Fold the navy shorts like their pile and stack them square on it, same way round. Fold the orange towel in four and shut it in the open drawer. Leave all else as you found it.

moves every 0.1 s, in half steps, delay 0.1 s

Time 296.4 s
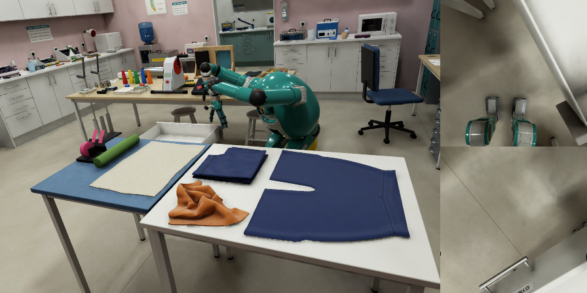C524 R465644769499600500557501418126t500425646i512574647m488574647e481605839 L481656685501600500443500582126t500575645i512426647m488426647e539609639

hold
R500496500 L500496500
R500486500e502488501 L500486500e501492503
R500474500e502476501 L500474500e501482503
R502466501e504466502 L500464500e502474505
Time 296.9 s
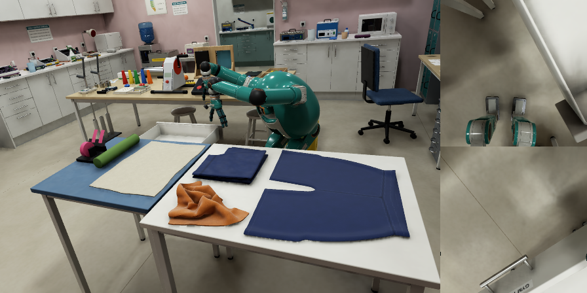C524 R465640769499600500557501418126t500425646i512574647m488574647e481602839 L481653685500600500443500582126t500575645i512426647m488426647e539607640

R502456501499500502500e503460499 L500456500e504468506
R500452500e503458499 L500452500499500502500e504462506
R500458500e503458499 L502458501e504464506
R500462500e504458500 L500462500e504464506
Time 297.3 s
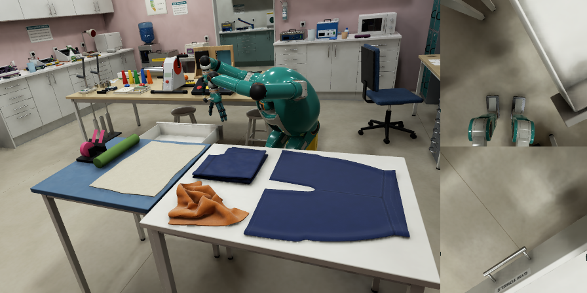C524 R465631769498600500557501418126t500425646i512574647m488574647e482593839 L481643685500600500443500582126t500575645i512426647m488426647e540599641

R500464500e504456500 L500462500e504464506
R500462500e506454501 L500462500e504462506
R500458500e506452501 L500460500e504460506
R500456500e508450501 L500456500e504456506
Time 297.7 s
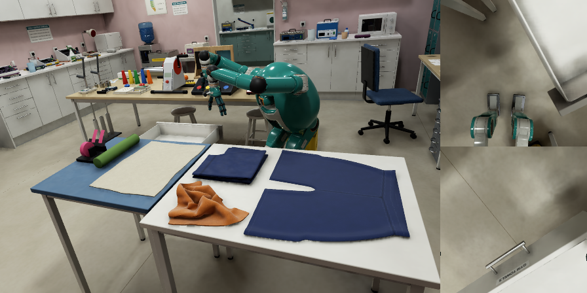C524 R465622769499600500557501418126t500425646i512574647m488574647e483583839 L481634685500600500443500582126t500575645i512426647m488426647e540590643

R500458500e508448501 L500456500e506456507
R500454500e510444502 L500454500e505454509
R500452500e513440501 L500452500e507452509
R500452500499500502500e514434502 L500452500499500502500e507450509
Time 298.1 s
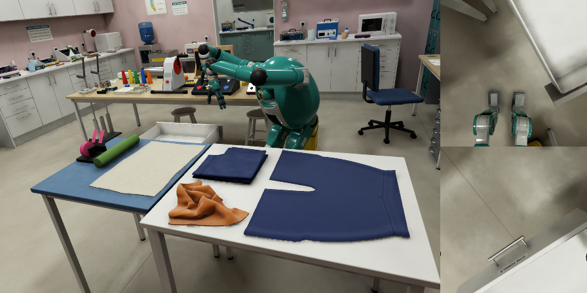C524 R465611769499600500557501418126t500425646i512574647m488574647e485571839 L481623685500600500443500582126t500575645i512426647m488426647e542580644

R500456500e518432503 L500456500e509452510
R501456498e519428502 L500456500e508450512
R500460500e522424499 L500460500e510452513
R500466500e525422498 L500466500e509456515
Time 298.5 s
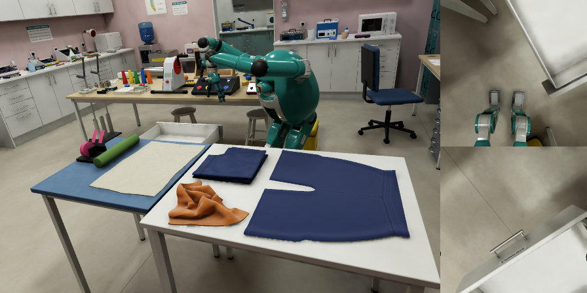C524 R465603769498600500557501418126t500425646i512574647m488574647e488559839 L481614685499600499443500582126t500575645i512426647m488426647e543571646

R500474500501500498500e527418494 L500476500501500498500e511462516
R498488499e522432490 Le508476512
R498500499501500498500e512464492 L500504500501500498500
hold
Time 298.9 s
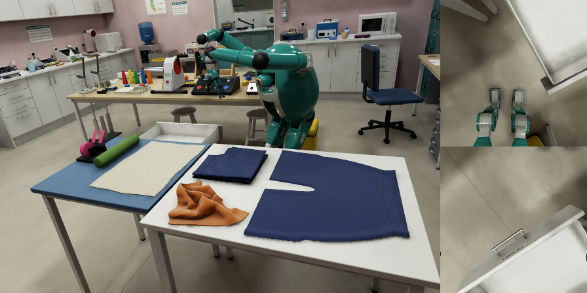C524 R465599769500600501557501418126t500425646i512574647m488574647e494540837 L481611685501600500443500582126t500575645i512426647m488426647e545564649

R498498499
hold
L500496500
hold
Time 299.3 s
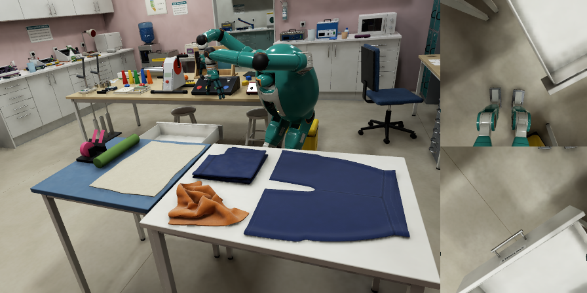C524 R465599769500600501557501418126t500425646i512574647m488574647e494541837 L481611685500600500443500582126t500575645i512426647m488426647e545564649

B500502502
B500505504
B501508507
B501511509
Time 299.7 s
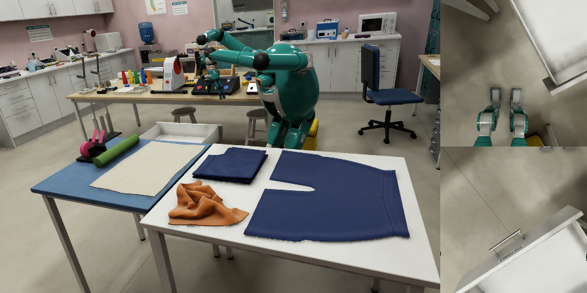C524 R465599766499600500558501419126t500425646i512574647m488574647e494541835 L482611682501600500442500581126t500575645i512426647m488426647e547564647

L501498498 B501515512
B501518515
B501520517
B501523519
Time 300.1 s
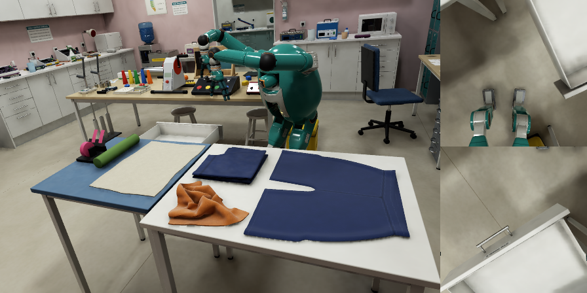C524 R469599754499600500562501421126t500425646i512574647m488574647e494541824 L489611671500600500438500579126t500575645i512426647m488426647e556564639

B501525521
B501528523
B501530525
B502532527
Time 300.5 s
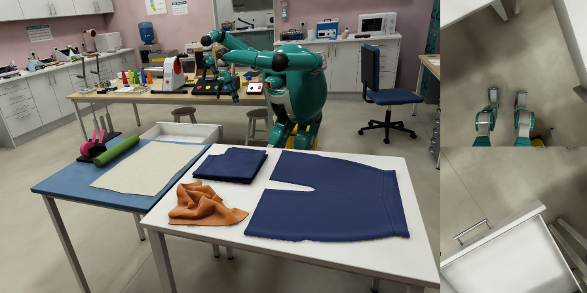C524 R476599736499600500567501426126t500425646i512574647m488574647e496541807 L502611654500600500433500574126t500575645i512426647m488426647e571564627

B502534529
B501535529
B501536530
B501537531
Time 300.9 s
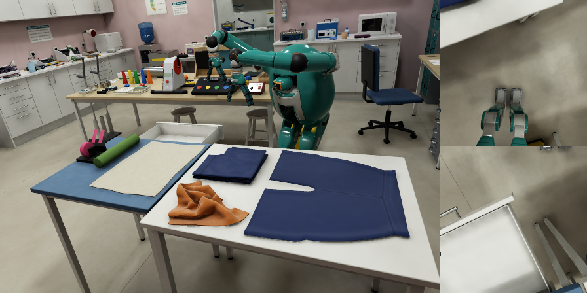C524 R484599715499600501573501431126t500425646i512574647m488574647e499541791 L517611636500600500427500569126t500575645i512426647m488426647e585564616

B502538532
B502539533
B501539533
B501538532
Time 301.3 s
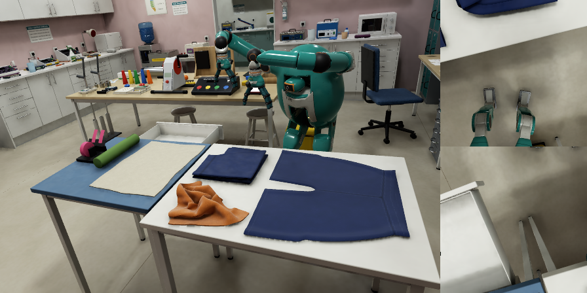C524 R500599687499600501580501440126t500425646i512574647m488574647e507541762 L541611612500600500420500560126t500575645i512426647m488426647e614564599

B502538532
B502538531
B501537531
B501535530
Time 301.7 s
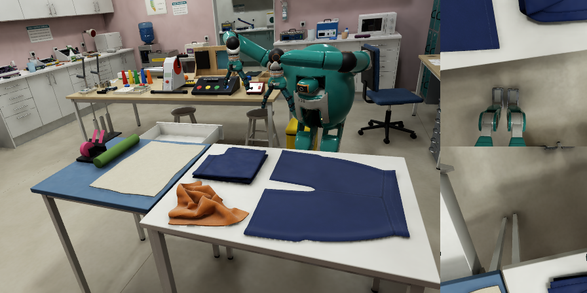C524 R516599665499600500585501448126t500425646i512574647m488574647e515541740 L564611594500600500415500552126t500575645i512426647m488426647e638564588

B501534529
R499500502 B502533528
B502531526
B501528524
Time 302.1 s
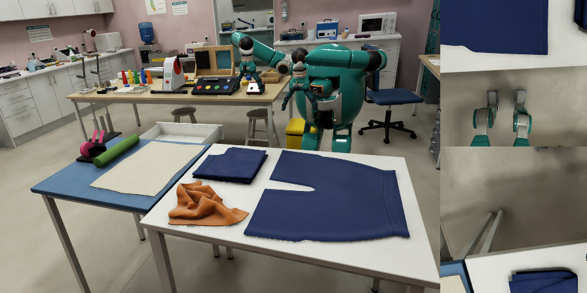C524 R532599647499600500590501456126t500425646i512574647m488574647e525541721 L586611581500600500410500544126t500575645i512426647m488426647e660564580

B501526522
B501524520
B501521517
B501518515
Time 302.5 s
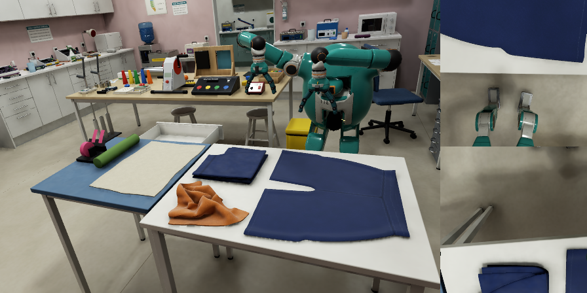C524 R544599634499600500592501461126t500425646i512574647m488574647e533541708 L603611572500600500408500539126t500575645i512426647m488426647e676564576

B501516513
B501513511
B501509508
B500506505
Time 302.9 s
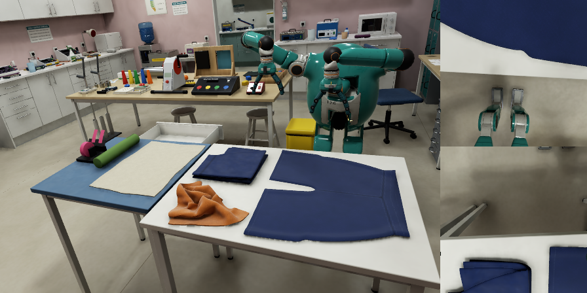C524 R551599628499600500593501464126t500425646i512574647m488574647e537541701 L612611567500600500407500536126t500575645i512426647m488426647e685564574

hold
hold
hold
hold
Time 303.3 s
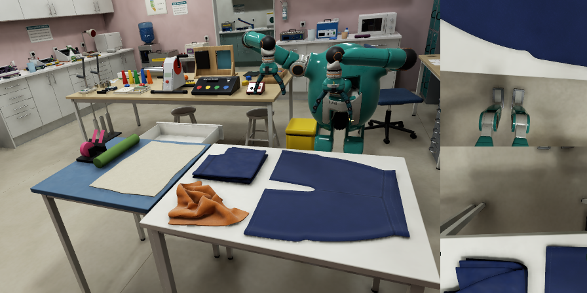C524 R552599628499600500594501465126t500425646i512574647m488574647e538541700 L612611567500600500406500535126t500575645i512426647m488426647e686564574

hold
hold
hold
hold
B503499502
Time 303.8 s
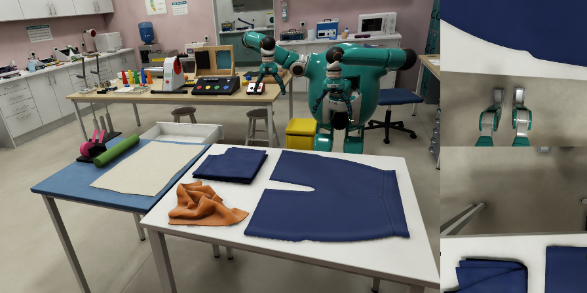C524 R552599627499600500594501465126t500425646i512574647m488574647e538541701 L612611567500600500406500535126t500575645i512426647m488426647e686564574

B512497505
B522494510
B533492515
B542490519
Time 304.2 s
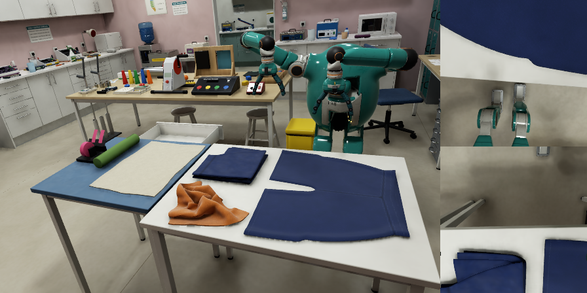C524 R550598620499600500594501467126t500425646i512574647m488574647e534541695 L611611561500600500406500533126t500575645i512426647m488426647e685564570

B550488522
B555486525
B560485528
B562485529
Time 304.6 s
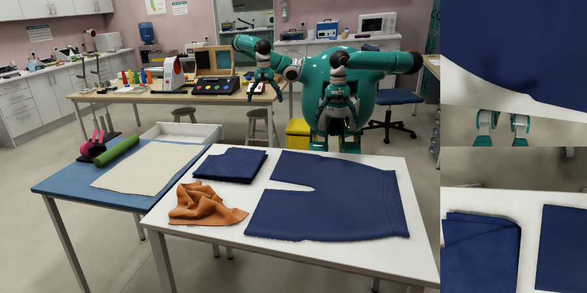C524 R540599588499600500597501475126t500425646i512574647m488574647e518541659 L607611534500600500403500525126t500575645i512426647m488426647e679564548

B564485529
B563485529
B560485528
B556486526
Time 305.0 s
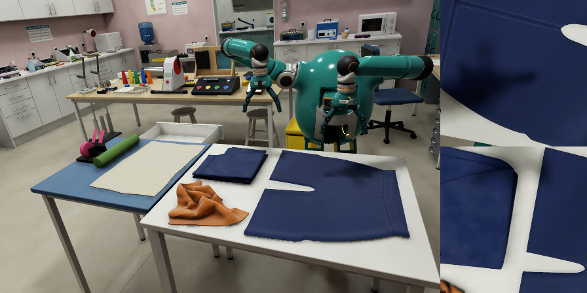C524 R533599552499600500599501483126t500425646i512574647m488574647e505541622 L604611505500600500401500517126t500575645i512426647m488426647e675564526

B550488523
B543490520
B534492516
B525494511
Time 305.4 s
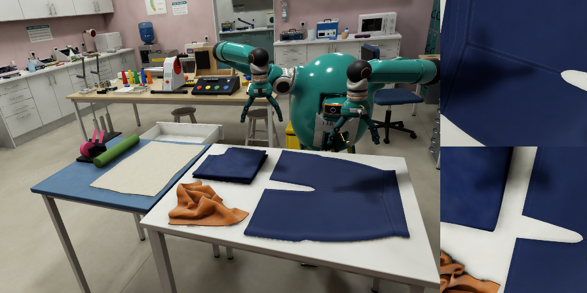C524 R531599527499600500599501490126t500425646i512574647m488574647e499541595 L605611484500600501401500510126t500575645i512426647m488426647e674564510

B515496507
hold
hold
hold
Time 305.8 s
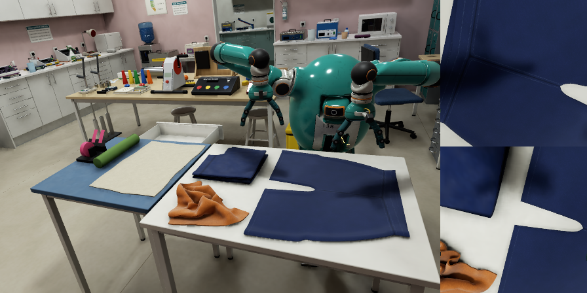C524 R530599523499600500600501491126t500425646i512574647m488574647e497541590 L605611481500600500400500509126t500575645i512426647m488426647e674564507

hold
hold
hold
hold
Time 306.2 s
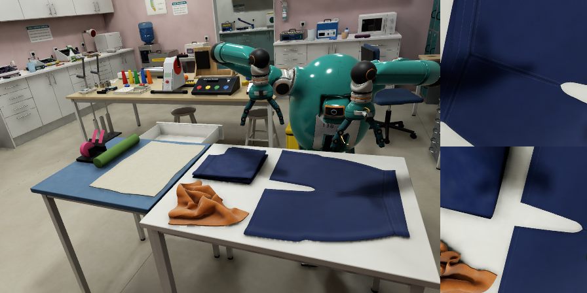C524 R530599523499600500600501491126t500425646i512574647m488574647e497541590 L605611481500600500400500509126t500575645i512426647m488426647e674564507

hold
hold
R496500498
R493500497498496499500
